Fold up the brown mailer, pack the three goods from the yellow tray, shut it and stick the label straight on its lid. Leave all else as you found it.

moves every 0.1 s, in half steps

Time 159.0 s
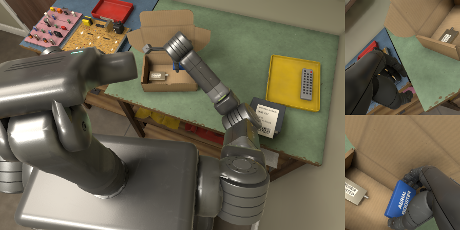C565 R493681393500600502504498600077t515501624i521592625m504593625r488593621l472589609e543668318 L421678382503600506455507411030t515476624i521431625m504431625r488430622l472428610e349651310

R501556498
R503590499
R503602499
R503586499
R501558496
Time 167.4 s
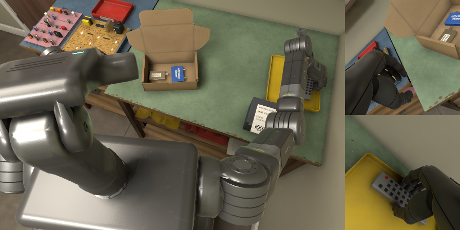C565 R623705377502600500597498474037t517527623i521580625m503578625r487577622l472576609e572659308 L421678382503600506455507411030t515476624i521431625m504431625r488430622l472428610e349651310

R501412498t499518495
R501398498
R499422497
R499464497
hold
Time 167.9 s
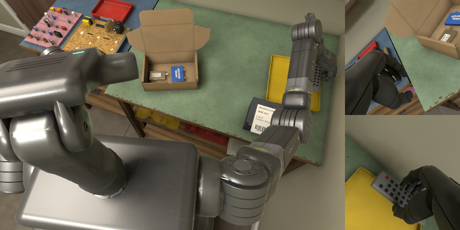C565 R623688377503600500597497474037t517527624i521579625m503577626r487577622l472576609e575656309 L421678382503600506455507411030t515476624i521431625m504431625r488430622l472428610e349651310

hold
R463474503t498518494r500498500e497500503
R424454508500498500500e490506505
R384452514500480500500e485522495
R370472513500460500500e482536484
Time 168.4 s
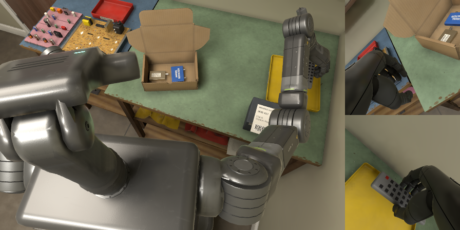C565 R612682378503600500597497478037t516527623i521579625m503577626r487577622l472576609e573657309 L421678382503600506455507411030t515476624i521431625m504431625r488430622l472428610e349651310

R361488515500444500500e482542478
R359494514499438502500e481538479
R359496514499436502500e480532485
R359496514499436502500e478526491
R359498516500436500500e476522497
